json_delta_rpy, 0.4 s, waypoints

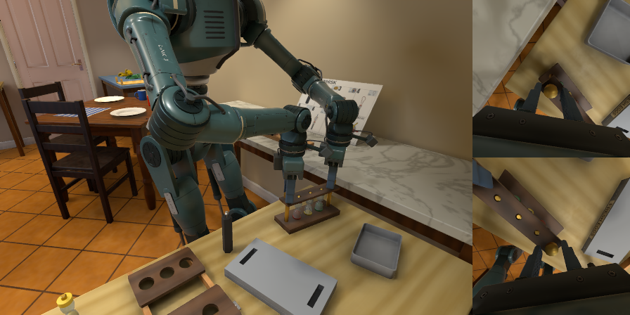R 370 -90 107, 1 -1 -100, 42 -91 1, 38. L 456 43 106, 0 1 -100, 9 -100 -1, 38. Base. Camera 550 -672 483, -46 79 -41, 86 51 -1

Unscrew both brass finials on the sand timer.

{"right": {"position": {"x": -0.9, "y": -0.1, "z": 0.1}, "rotation": {"roll": 0.2, "pitch": -0.3, "yaw": -50.9}}, "left": {"position": {"x": 0.1, "y": 0.2, "z": 0.1}, "rotation": {"roll": -0.3, "pitch": 0.1, "yaw": -50.8}}}
